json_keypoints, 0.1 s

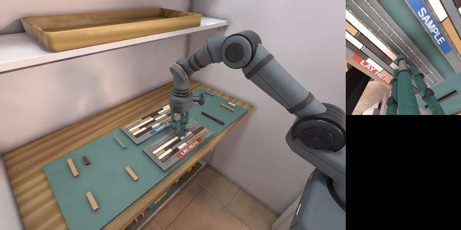R 639 -4 52, -8 1 -100, 100 -3 -8, 35. Camera 256 472 612, 54 -58 -61, -71 -70 4
{"arm": {"points": [648.7, -4.6, 171.3, 611.5, -2.8, 53.9, 666.4, -4.3, 49.5]}}

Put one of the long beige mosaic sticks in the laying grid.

{"arm": {"points": [649.1, -4.6, 174.1, 611.9, -2.9, 56.7, 666.8, -4.4, 52.2]}}
